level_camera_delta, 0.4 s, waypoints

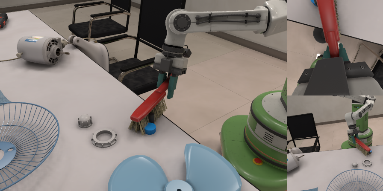R 70 435 697, -15 95 -27, -87 0 50, 26. Camera 469, 0 54 84, 100 0 0

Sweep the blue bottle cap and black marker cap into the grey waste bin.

R537499475499487501474
